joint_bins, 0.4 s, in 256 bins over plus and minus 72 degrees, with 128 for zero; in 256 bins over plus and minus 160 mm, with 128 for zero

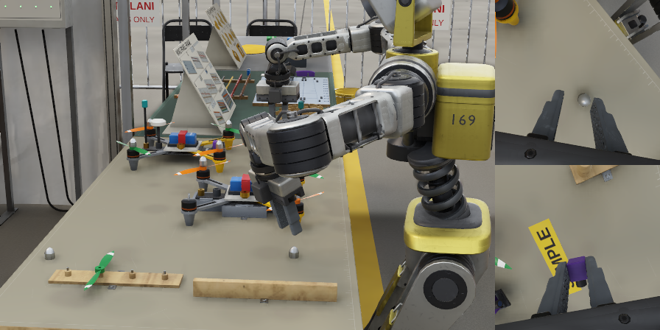R joints 114 76 -122 92 -91 84 104, 411 -484 98, -2 -11 -99, -100 0 2, 21. L joints 85 69 -100 136 -83 74 -70, 248 186 63, -24 -24 -94, -72 69 1, 34. Torso joints 418. Base. Camera -35 1641 619, 23 -93 -28, -97 -25 0

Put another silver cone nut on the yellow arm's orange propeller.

128 129 136 166 126 129 120 0 126 135 127 126 130 127 116 78 128 128 128 128
